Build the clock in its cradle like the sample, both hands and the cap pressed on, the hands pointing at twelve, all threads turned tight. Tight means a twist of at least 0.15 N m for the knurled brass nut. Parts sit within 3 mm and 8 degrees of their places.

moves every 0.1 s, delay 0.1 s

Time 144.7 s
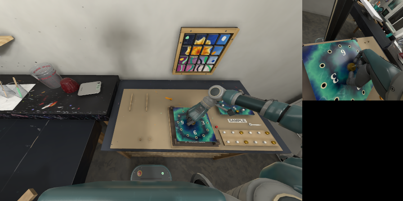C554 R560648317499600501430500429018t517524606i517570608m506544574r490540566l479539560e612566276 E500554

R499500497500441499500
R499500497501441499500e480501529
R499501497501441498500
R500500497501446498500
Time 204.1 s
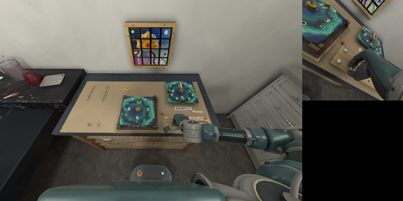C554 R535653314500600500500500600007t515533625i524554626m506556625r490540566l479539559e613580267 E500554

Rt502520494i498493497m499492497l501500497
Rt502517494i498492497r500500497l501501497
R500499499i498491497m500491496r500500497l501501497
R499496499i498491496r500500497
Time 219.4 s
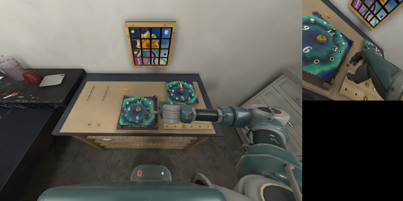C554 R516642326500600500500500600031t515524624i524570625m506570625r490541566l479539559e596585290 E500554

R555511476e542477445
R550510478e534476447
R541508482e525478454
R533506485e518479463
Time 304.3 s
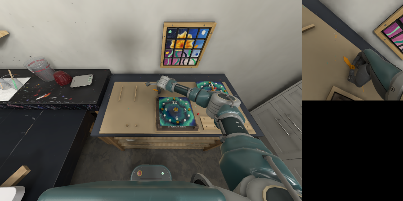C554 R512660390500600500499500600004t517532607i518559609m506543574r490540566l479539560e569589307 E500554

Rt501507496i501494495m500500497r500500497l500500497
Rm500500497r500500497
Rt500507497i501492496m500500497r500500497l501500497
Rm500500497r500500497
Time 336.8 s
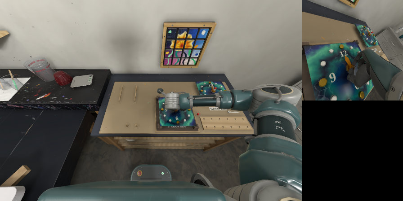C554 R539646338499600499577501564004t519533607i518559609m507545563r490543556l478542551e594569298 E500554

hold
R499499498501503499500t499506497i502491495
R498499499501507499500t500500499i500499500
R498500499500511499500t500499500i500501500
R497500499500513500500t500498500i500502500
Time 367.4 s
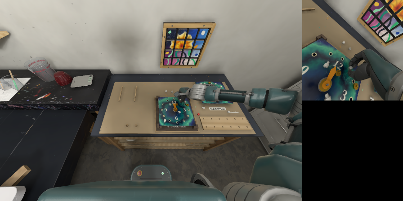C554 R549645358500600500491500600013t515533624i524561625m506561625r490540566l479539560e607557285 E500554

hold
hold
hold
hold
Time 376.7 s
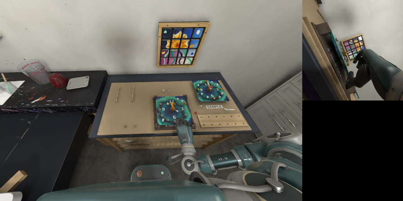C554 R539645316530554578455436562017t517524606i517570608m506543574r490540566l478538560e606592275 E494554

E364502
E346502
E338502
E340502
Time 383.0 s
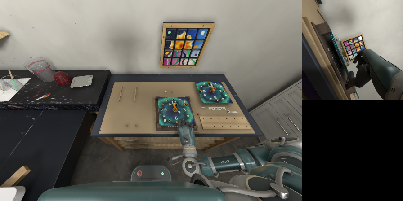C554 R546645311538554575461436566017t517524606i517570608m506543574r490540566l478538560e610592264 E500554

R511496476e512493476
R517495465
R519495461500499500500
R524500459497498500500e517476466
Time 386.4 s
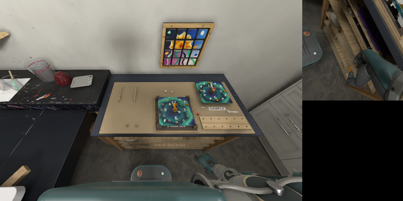C554 R577693262514599490443516581017t517524606i517570608m506543574r490540566l478538560e622567243 E500554

R510503486486490498500
R508503488487492498500
R506504488488492499500
R506504488489492499500
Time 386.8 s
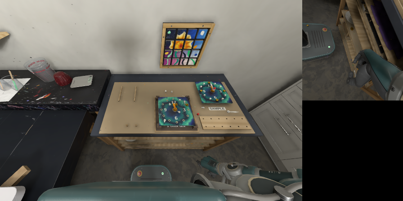C554 R582694256519595474434532568017t517524606i517570608m506543574r490540566l478538560e622565245 E500554

R508504489489492499500
R508503491490493498500
R507503492491494498500
R505503490492494499500
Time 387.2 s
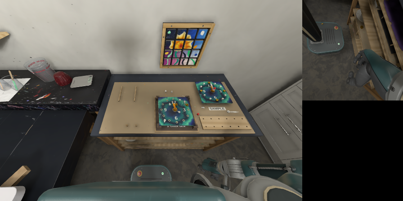C554 R585695252524590463429542556017t517524606i517570608m506543574r490540566l478538560e621565250 E500554

R505503491493494499500
R504503492493495499500
R502502494495496499500
R501501495497498499500
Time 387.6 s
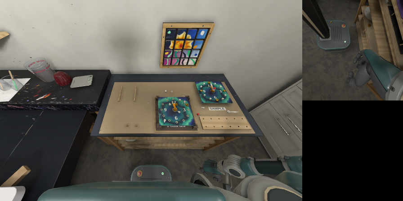C554 R588696248528585456425548546017t517524606i517570608m506543574r490540566l478538560e621567252 E500554

R500500497498499500500
hold
hold
R498500499
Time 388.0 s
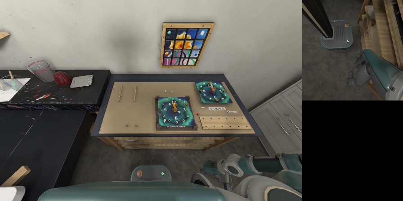C554 R589697247529584454424550542017t517524606i517570608m506543574r490540566l478538560e620567253 E500554

hold
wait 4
R497500499
hold
hold
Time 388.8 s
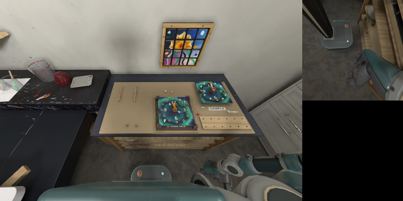C554 R589697247529584454424550542017t517524606i517570608m506543574r490540566l478538560e620567254 E500554

hold
hold
R497501500500499499500
R493502501499497500500
R488504503498494500500e496509511
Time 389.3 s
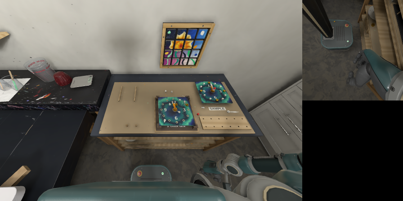C554 R588697247530583453424550541017t517524606i517570608m506543574r490540566l478538560e620568255 E500554

R483507507498491500500e494514514
R476510508497489501500e491518520
R468512508496486502500e487523525
R460513508496485503500e483528527
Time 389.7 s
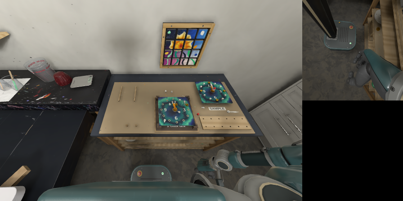C554 R579701251536582455418551526017t517524606i517570608m506543574r490540566l478538560e616575262 E500554

R451514506496483503500e479533527
R441515504496482504500e474538527
R431514500496482506500e469543523
R422511496496483507500e465546518
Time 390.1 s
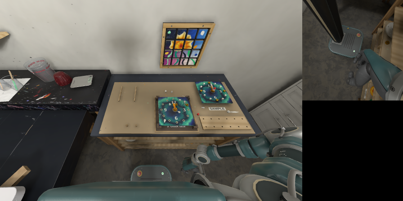C554 R556707252542582460411546502017t517524606i517570608m506543574r490540566l478538560e606591273 E500554

R415507490496483508500e460548513
R410502484496482510500e455549508
R411498477497479512500e452548502
R417496470498474513500e450545497
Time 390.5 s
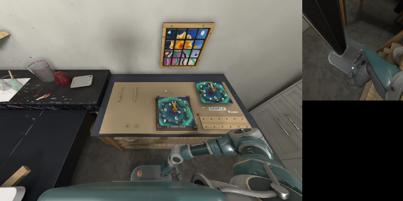C554 R520709247540585466409533475017t517524606i517570608m506543574r490540566l478538560e588611277 E500554

R425494465500468515500e448541492
R432492462501464517500e448536489
R437490462502463518500e449532486
R440487464503465519500e451527484
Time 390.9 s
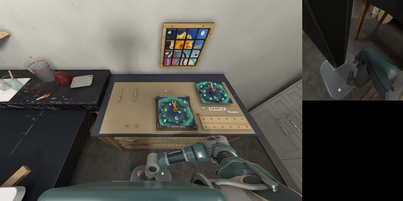C554 R495707234534592482423517439017t517524606i517570608m506543574r490540566l478538560e571624274 E500554

R444484467503469518500e454521483
R449482471502472517500e458516483
R454481474502476515500e462513483
R461482479502480513500e468510485
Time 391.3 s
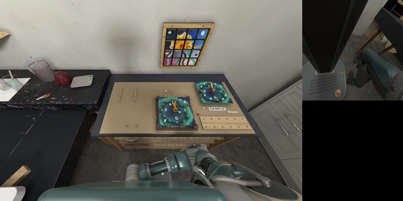C554 R470699221512599497457503410017t517524606i517570608m506543574r490540566l478538560e548634266 E500554

R468484483502485510500e474507487
R476487488501489508500e480504491
R485491492500493506500e488502494
R493496496500496503500e494501497
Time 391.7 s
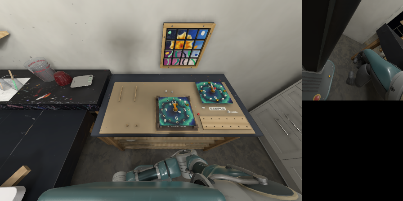C554 R459693216501600500473500404017t517524606i517570608m506543574r490540566l478538560e540636262 E500554

hold
hold
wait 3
R501500500
hold
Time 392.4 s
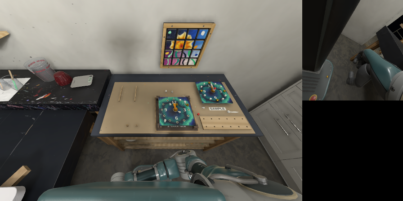C554 R458693215500600500475500403017t517524606i517570608m506543574r490540566l478538560e539636262 E500554

hold
hold
R500501500
R500504500
R500508500e500507500
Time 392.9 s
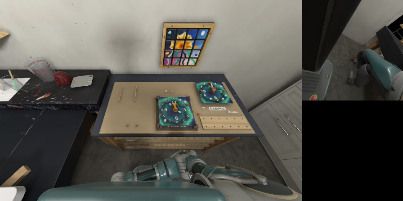C554 R459693216500600500474500403017t517524606i517570608m506543574r490540566l478538560e540636262 E500554

R499511499e500513500
R499514499e500517500
R499517500e500518500
R500521500e500520500
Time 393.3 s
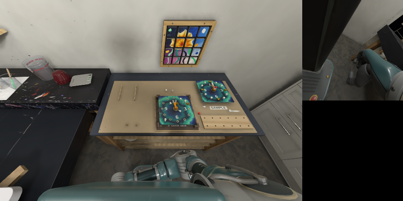C554 R459693216500600500474500403017t517524606i517570608m506543574r490540566l478538560e540637262 E500554

R500525500e500522500
R500528500e500523499
R500526500e500523499
R499524499e500522500
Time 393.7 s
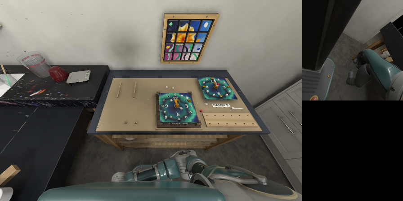C554 R459695216500600500474500403017t517524606i517570608m506543574r490540566l478538560e540637261 E500554

R499522499e500522500
R500522500e500522500
R500522500e500522500
R500521500e500522501
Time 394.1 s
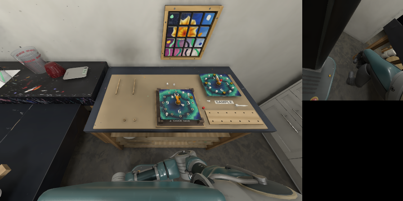C554 R459695216500600500474500403017t517524606i517570608m506543574r490540566l478538560e540637261 E500554

R499521500e500522500
R499522500e500522500
R500523500e500522500
R500523499e500522500
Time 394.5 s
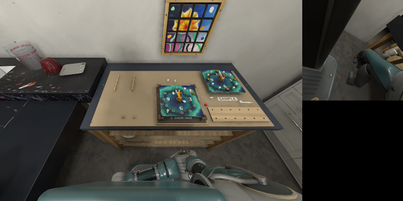C554 R459695216500600500474500403017t517524606i517570608m506543574r490540566l478538560e539637261 E500554

R500522499e500522500
R500521500e500522500
R500520500e500522500
R500522500e500522500
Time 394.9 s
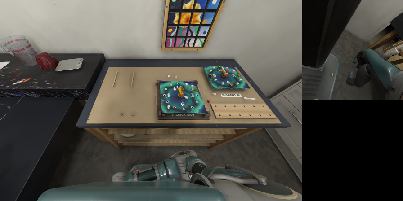C554 R459695216500600500475500403017t517524606i517570608m506543574r490540566l478538560e539636261 E500554

R500523500e500522500
R499522500e500522500
R499522500e499522500
R499522499e500522500
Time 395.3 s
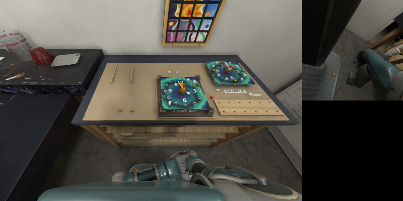C554 R459695216500600500474500403017t517524606i517570608m506543574r490540566l478538560e539637261 E500554

R500523499e500522500
R500521500e500522500
R500522500e500522500
R500522500e500522500
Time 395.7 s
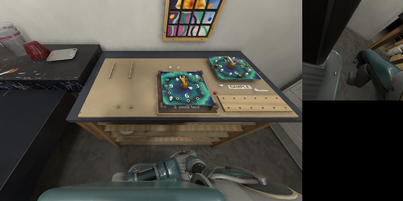C554 R459695216500600500475500403017t517524606i517570608m506543574r490540566l478538560e539636261 E500554

R500523500e500522500
R500522500e500522500
R500522500e500522500
R500521500e500522500
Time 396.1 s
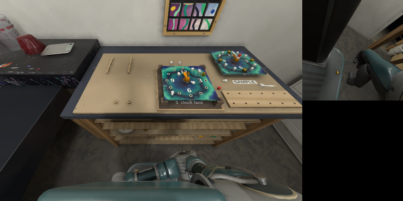C554 R459695216500600500474500403017t517524606i517570608m506543574r490540566l478538560e540637261 E500554

R499522500e500522500
R499522500e500522500
R500522499e500522500
R500521499e500522500
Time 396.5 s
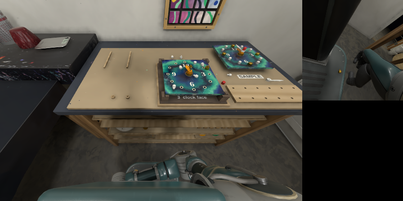C554 R459695216500600500474500403017t517524606i517570608m506543574r490540566l478538560e539636261 E500554

R500521500e500522500
R500519500e500522501
R500516500e500520501
R500512500e500515501
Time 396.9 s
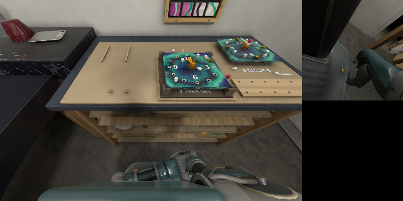C554 R459694216500600500474500403017t517524606i517570608m506543574r490540566l478538560e540637262 E500554

R499507500e500509500
hold
hold
R500501500
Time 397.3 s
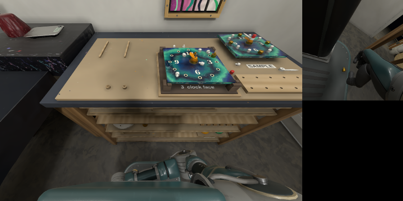C554 R459693216500600500474500403017t517524606i517570608m506543574r490540566l478538560e540636262 E500554

hold
hold
R500504499500507500500t500499500i500501500
R500507499500514500500
R500509499500519500500
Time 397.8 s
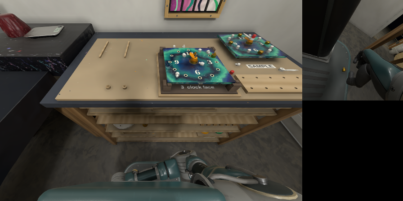C554 R459693216500600500471500404018t517524606i517570608m506543574r490540566l478538560e541636261 E500554

R500509500500520500500
R500510500501520499500
R500509499501520499500
R499509499500520500500
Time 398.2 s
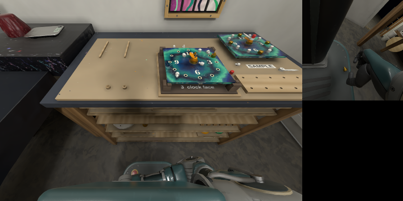C554 R459697215500600500446500416019t517523606i517570608m506543574r490540566l478538560e548638254 E500554

R500509499500520500500
R500510500501520500500
R500510499501519500500
R501510500500519500500
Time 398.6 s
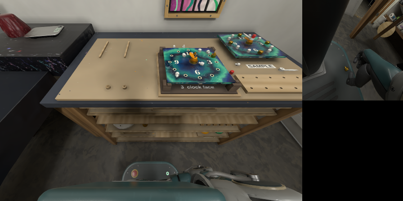C554 R458701215501600500422500437019t517523606i517570608m506543574r490540566l478538560e556638242 E500554

R500510500500520500500
R500510500501519500500
R500509499501517500500
R500507500501513500500
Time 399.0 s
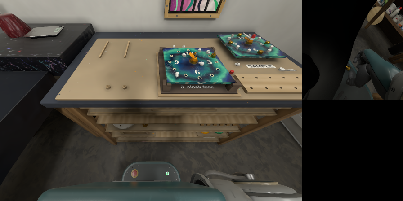C554 R458704215501600500409500458019t517523606i517570608m506543574r490540566l478538560e559638233 E500554

R500505500500508500500
R500503500500504500500
hold
hold
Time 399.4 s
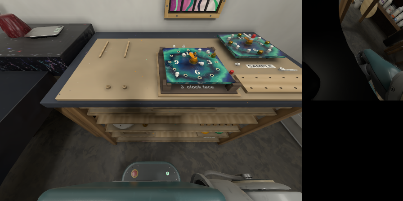C554 R459707215500600500405500470019t517523606i517570608m506543574r490540566l478538560e560637227 E500554

hold
R499500500
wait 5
R499500501
hold
hold
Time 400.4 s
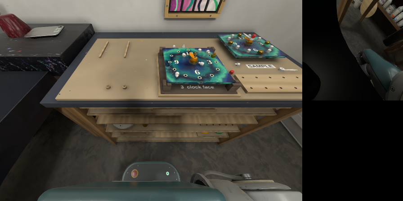C554 R458706215500600500405500470019t517523606i517570608m506543574r490540566l478538560e560637227 E500554

hold
R499501500495499498500
R499501501490498497500
R499501502487498495500
R500501500485497495500
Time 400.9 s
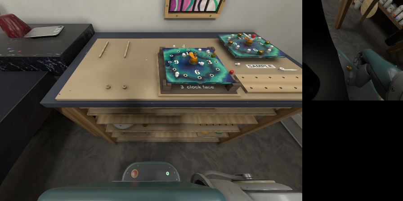C554 R458707215503600491405500469019t517523606i517570608m506543574r490540566l478538560e558638232 E500554

R499501500485497495500
R499501501485497495500
R499501501487497495500
R499501501489498496500
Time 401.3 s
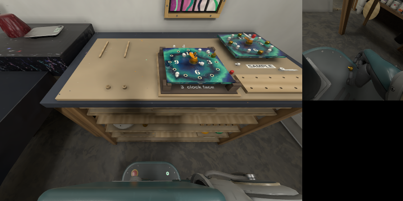C554 R459707214510596474406500465019t517523606i517570608m506543574r490540566l478538560e554639239 E500554

R500501500491499497500
R500501501494499498500
R500501500497499499500
hold
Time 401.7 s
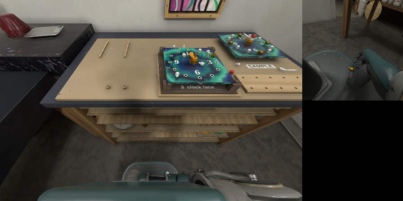C554 R459707214516591461407500462019t517523606i517570608m506543574r490540566l478538560e551639243 E500554

hold
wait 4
R501501500
hold
hold
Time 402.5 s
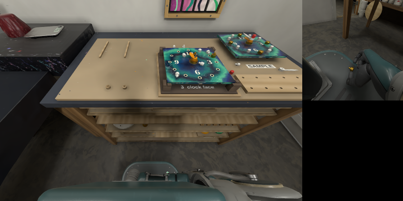C554 R459707214516591461407500462019t517523606i517570608m506543574r490540566l478538560e551639243 E500554

hold
Re499500506
R499500499e499498519
Re498497530
Re496495534
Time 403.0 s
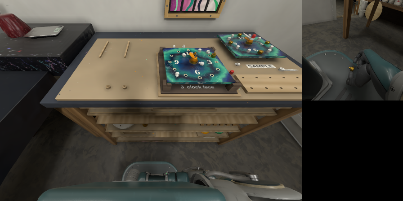C554 R459707214516591461407500462019t517523606i517570608m506543574r490540566l478538560e550638249 E500554

Re494494534
Re493493532
R499501499499502499500e495495521
R499503499499504499500
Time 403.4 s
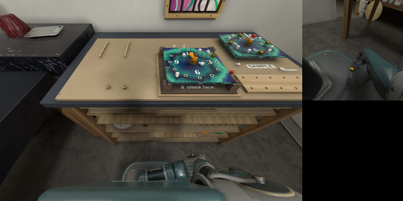C554 R459707214516591461407500462019t517523606i517570608m506543574r490540566l478538560e548636259 E500554

R498505498500505500500
R499506499
R500506500
R500506500
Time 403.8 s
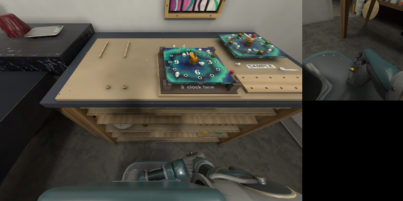C554 R458709213514591460406500467019t517523606i517570608m506543574r490540566l478538560e548636260 E500554

R499505499
R499505500
R500505500
R500504500
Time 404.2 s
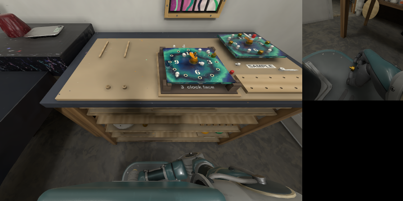C554 R458711214514591460406500467019t517523606i517570608m506543574r490540566l478538560e548636259 E500554

R500503500
R499503500e500501496
Re500501494
R500501499
